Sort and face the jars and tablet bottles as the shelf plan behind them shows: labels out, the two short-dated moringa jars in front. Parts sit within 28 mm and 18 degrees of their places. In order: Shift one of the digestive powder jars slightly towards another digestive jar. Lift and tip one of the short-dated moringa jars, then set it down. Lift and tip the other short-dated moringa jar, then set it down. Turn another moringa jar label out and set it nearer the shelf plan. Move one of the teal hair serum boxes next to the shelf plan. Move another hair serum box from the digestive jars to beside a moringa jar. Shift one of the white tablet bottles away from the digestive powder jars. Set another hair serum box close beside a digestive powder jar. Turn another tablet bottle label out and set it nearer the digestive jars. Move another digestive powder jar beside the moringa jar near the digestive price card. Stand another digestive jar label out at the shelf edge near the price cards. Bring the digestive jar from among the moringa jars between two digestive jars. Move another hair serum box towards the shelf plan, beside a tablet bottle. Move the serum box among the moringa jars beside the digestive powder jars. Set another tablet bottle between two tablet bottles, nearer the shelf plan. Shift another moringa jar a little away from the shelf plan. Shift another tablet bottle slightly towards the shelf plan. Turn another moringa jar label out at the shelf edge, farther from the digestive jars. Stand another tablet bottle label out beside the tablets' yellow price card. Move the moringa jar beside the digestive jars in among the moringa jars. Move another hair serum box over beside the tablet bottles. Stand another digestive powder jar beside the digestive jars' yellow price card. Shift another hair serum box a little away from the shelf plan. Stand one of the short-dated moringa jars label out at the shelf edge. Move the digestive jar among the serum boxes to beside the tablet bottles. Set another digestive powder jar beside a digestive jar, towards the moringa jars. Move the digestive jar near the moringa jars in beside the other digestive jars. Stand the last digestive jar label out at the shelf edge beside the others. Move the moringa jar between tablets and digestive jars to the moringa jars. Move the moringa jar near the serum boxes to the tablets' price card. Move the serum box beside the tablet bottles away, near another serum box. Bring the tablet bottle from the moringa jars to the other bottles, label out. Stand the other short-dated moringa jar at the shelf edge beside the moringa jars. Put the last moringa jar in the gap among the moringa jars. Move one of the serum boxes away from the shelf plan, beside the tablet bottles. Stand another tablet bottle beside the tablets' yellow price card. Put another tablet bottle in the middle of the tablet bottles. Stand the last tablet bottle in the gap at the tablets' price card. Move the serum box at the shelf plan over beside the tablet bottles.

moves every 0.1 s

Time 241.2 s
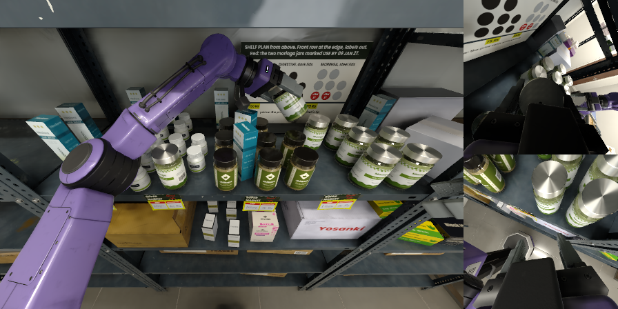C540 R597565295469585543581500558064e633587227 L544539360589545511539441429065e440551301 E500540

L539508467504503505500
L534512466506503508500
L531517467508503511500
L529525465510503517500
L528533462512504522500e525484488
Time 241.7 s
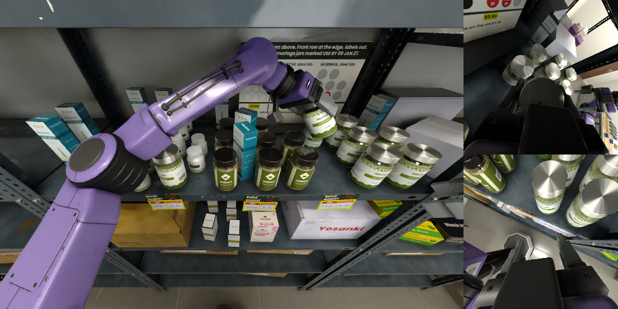C540 R597565295469585543581500558064e633587227 L558545347583554512542451424065e448546299 E500540

L523537459513504526500e527482485
L517538458513504528500e529481482
L511533461512503526500e528482481
L507529466510502523500
L505522474508502519500
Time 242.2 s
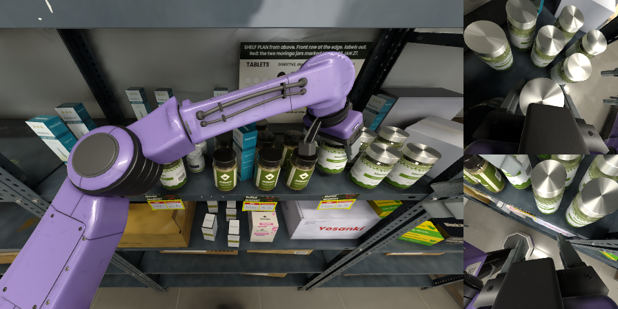C540 R597565295469585543581500558064e633587227 L567561329557579521550486415065e460538291 E500540

L505517482506501515500
L504513490503501509500
L502512495
L500509499
L499505500500500500517
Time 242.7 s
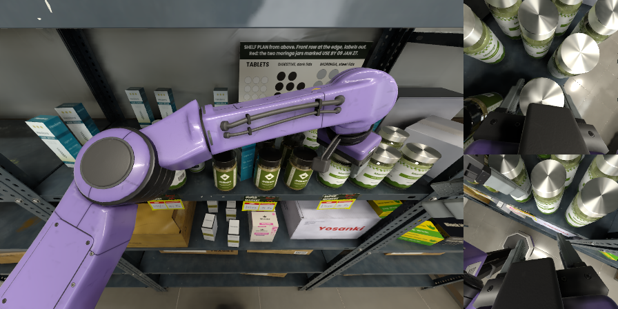C540 R597565295469585543581500558064e633587227 L569569323543587525550500414065e465537288 E500540

hold
hold
hold
hold
L497496498501500500500
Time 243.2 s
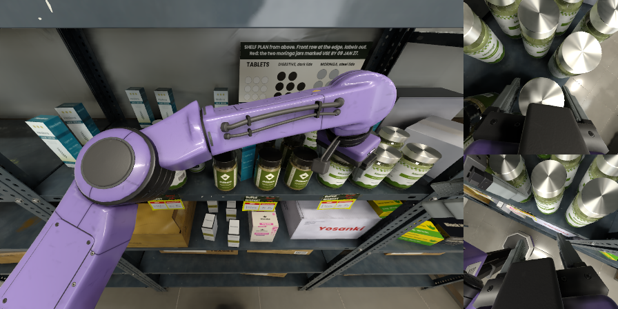C540 R597565295469585543581500558064e633587227 L569569323543587525550500414082e466537288 E500540

L492490496502500499500
L485479492506500499500
L478469488509500499500e473479494
L473464488511499499500e469477492
L470465490510498499500
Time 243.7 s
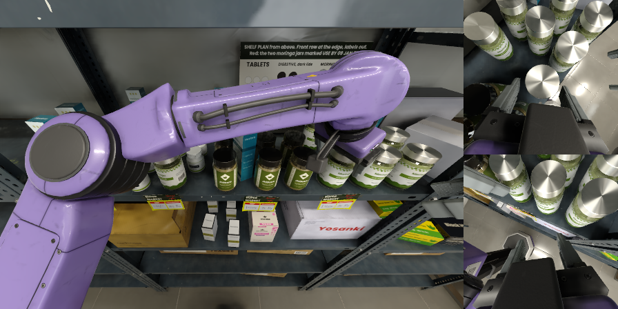C540 R597565295469585543581500558064e633587227 L563560319544583534551508414082e457530286 E500540

L466473492507498500500
L461482492504497500500
L450490488501496501500e453488494
L439495484499495501500e443491493
L431498481498495501500e437495490
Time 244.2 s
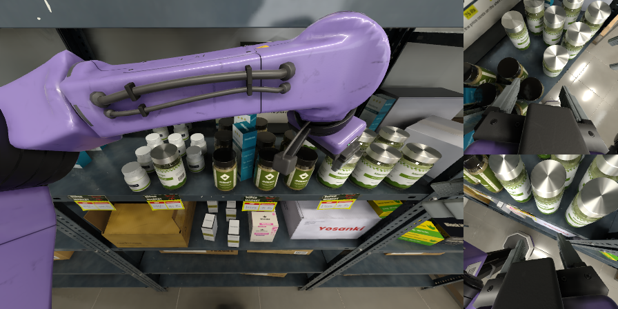C540 R597565295469585543581500558064e633587227 L543551314542580542555514418082e437523282 E500540

L428500480497495501500e436498486
R494500500 L430501481497494501500e438502483
R489501500499501499500 L433502484497494501500e442506482
R476502501497502498500 L438503487497495501500e446510481
R461502502495504497500 L441504489497495501500e450513481
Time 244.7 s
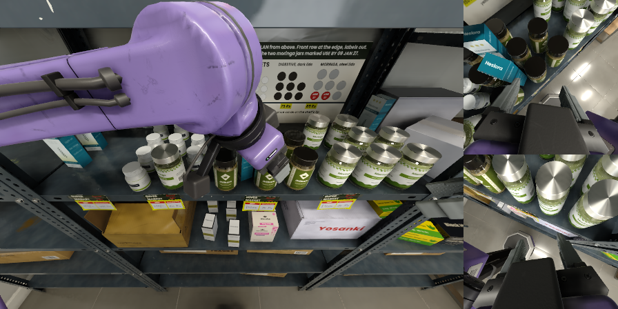C540 R593565295470586542582500557064e633586228 L513551306539581543562512422082e409524275 E500540

R443502503493505497500 L441504491497495501500e452517480
R430503504492506496500 L439505491497495501500e453521478
R424503505491506496500 L433506491497495500500e449528473
R422504505491506496500 L427508490497495500500e447536467
R422503505492506497500 L427508490497494500500e450540465
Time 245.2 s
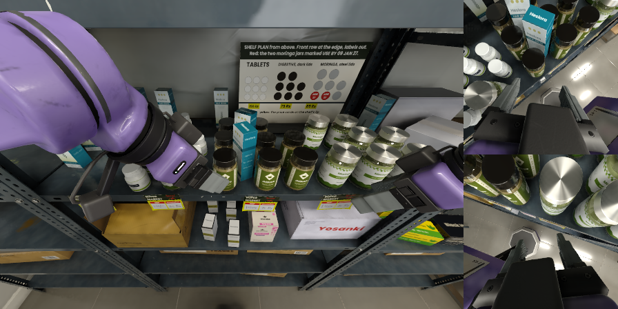C540 R567566296479591534586501550064e633566243 L488553302536583543567509426082e386535263 E500540

R422503504492506497500 L431508490497495500500e457542465
R423503504492506497500 L433508491497495500500e464544466
R423504505492507497515 L432509492497495500500
R423504505493507498500e442448548 L428510493497494500500
R422503505493507498500e435455544 L424511493497494499500
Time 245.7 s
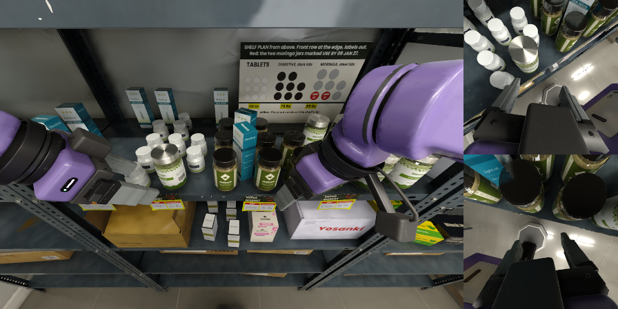C540 R530568298489597523592501540079e614538265 L454557298534584543573506432082e370556246 E500540

R421504504493506498500e430462540 L421512493497494499500
R421503505493506498500e424468533 L420512493498494499500
R424504505493506498500e424475527 L422511493498494500500
R428503506493506499500e426483521 L426510493497494500500
R437503507494505499500e434491515 L435509493497494500500
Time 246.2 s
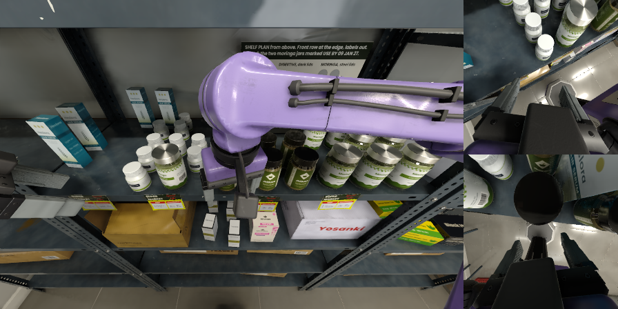C540 R496570300495599512595501530079e581524280 L419562294532584544579502439082e366581231 E500540

R448502508496504499500e444497511 L446508495498495500500
R462501508497503500500 L461506497
R475500507 L474503498499498500500
R488500505 L486501499
hold
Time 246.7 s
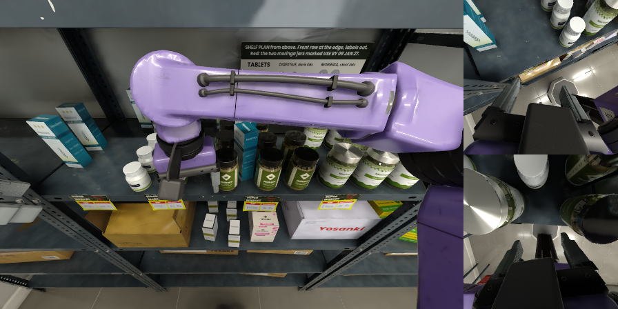C540 R479571303497600507597501526079e563523283 L402565293531584544582500443082e367588225 E500540

R500499501500500500500
hold
hold
hold
hold
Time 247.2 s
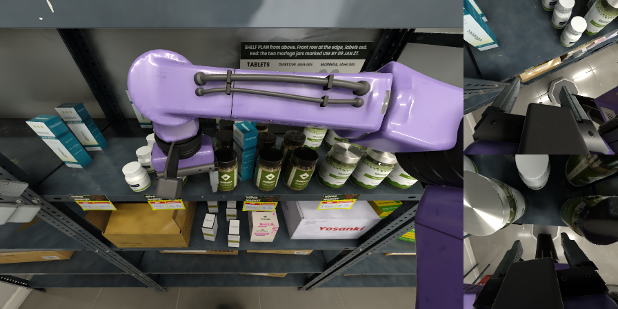C540 R478571303497600507597501526079e562523283 L401565293530585544582500443082e367588225 E500540

L501500500
L502500500
hold
hold
hold
R496501501
